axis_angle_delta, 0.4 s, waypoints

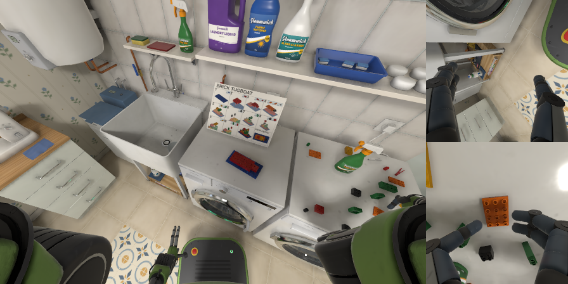R 266 -776 882, 0 0 -100, -76 65 0, 45, tips 0 -32 129, 12 31 131, -12 31 131. L 202 219 512, 72 0 -69, -69 0 -72, 126, tips 0 75 145, 12 -74 147, -12 -74 147. Base. Head 0 52. Camera 106 -2 1595, 62 0 -78, 0 -100 0

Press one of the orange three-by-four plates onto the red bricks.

right position: 0.0 0.1 -2.9; rotation: -0.86 -0.41 -0.29 0.1; thumb: 0.0 0.0 0.0; index: 0.0 0.0 0.0; middle: 0.0 0.0 0.0
left position: 0.0 0.0 0.0
base: 0.0 0.0 0.0
